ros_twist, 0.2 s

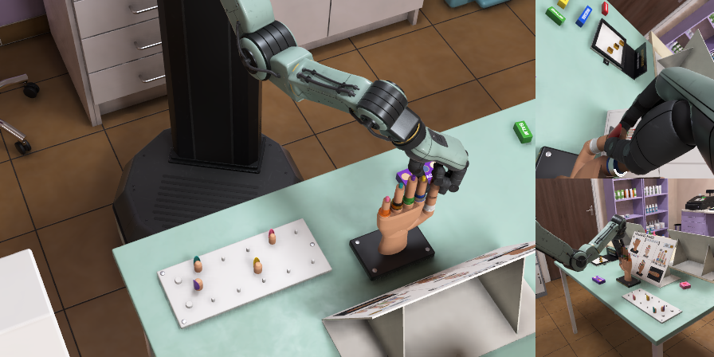R 486 559 182, 18 6 -98, -26 97 1, 3, tips 29 41 147, 23 72 150, 8 54 76, -13 51 68. Base. Camera 1562 367 1562, -60 -8 -79, -14 99 1

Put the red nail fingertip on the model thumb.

twist: {linear: {x: 0.000, y: 0.001, z: 0.017}, angular: {x: 0.00, y: 0.00, z: 0.00}}
gripper: {position: 0.000}
thumb: {thumb_x: 0.000, thumb_y: 0.000, thumb_z: 0.000}
index: {index_x: 0.000, index_y: 0.000, index_z: 0.000}
middle: {middle_x: 0.000, middle_y: 0.000, middle_z: 0.000}
ring: {ring_x: 0.000, ring_y: 0.000, ring_z: 0.000}
cmd_vel: {linear: {x: 0.000, y: 0.000}, angular: {z: 0.00}}
